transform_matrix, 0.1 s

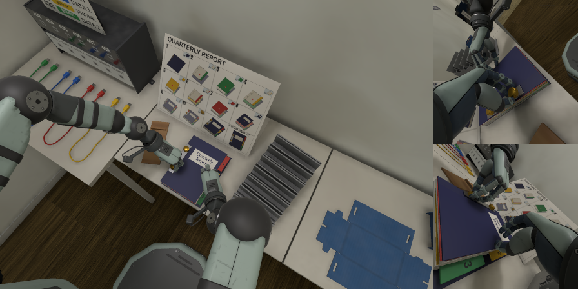R 496 10 44, 35 30 -89, 70 56 46, 16, tips 13 27 104, 20 55 106, 5 55 105, -8 33 56. L 478 135 44, -1 0 -100, -10 99 0, 9, tips 8 -27 103, 26 -51 106, 4 -46 105, -9 -36 47. Base. Camera 306 -150 841, 36 22 -91, 48 -88 -2
right matrix: -0.630 0.695 0.347 0.496 0.777 0.556 0.295 0.010 0.013 0.455 -0.890 0.044; gripper: 0.016; thumb: 0.013 0.027 0.104; index: 0.020 0.055 0.106; middle: 0.005 0.055 0.105; ring: -0.008 0.033 0.056
left matrix: -0.995 -0.103 -0.011 0.478 -0.103 0.995 -0.005 0.135 0.011 -0.004 -1.000 0.044; gripper: 0.009; thumb: 0.008 -0.027 0.103; index: 0.026 -0.051 0.106; middle: 0.004 -0.046 0.105; ring: -0.009 -0.036 0.047
base: 0.000 0.000 0.000

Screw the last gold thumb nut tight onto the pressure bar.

right matrix: -0.633 0.694 0.344 0.495 0.774 0.564 0.286 0.009 0.005 0.447 -0.894 0.033; gripper: 0.041; thumb: 0.010 0.002 0.105; index: 0.020 0.055 0.105; ring: -0.008 0.033 0.055
left matrix: -0.994 -0.110 -0.017 0.477 -0.110 0.994 -0.001 0.136 0.017 0.001 -1.000 0.045; gripper: 0.010; thumb: 0.007 -0.026 0.103; index: 0.025 -0.050 0.106; middle: 0.004 -0.047 0.105; ring: -0.009 -0.035 0.047
